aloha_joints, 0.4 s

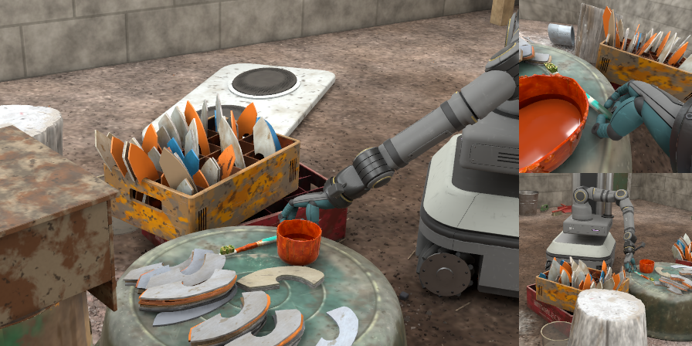R joints -87 84 -49 82 26 8 100, 477 380 198, 25 43 -87, 87 -50 0, 8, tips 15 24 91, 15 53 92, 5 36 62. Torso joints 20. Camera 193 1792 1025, 22 -88 -43, -97 -25 2
[-1.517, 1.472, -0.855, 1.437, 0.455, 0.131, 1.737, 0.10, 0.015, 0.024, 0.091, 0.015, 0.053, 0.092, 0.005, 0.036, 0.062, 0.020]

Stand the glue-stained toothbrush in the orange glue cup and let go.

[-1.517, 1.477, -0.856, 1.433, 0.456, 0.134, 1.738, 0.01, 0.014, 0.028, 0.090, 0.015, 0.045, 0.092, 0.005, 0.037, 0.062, 0.020]
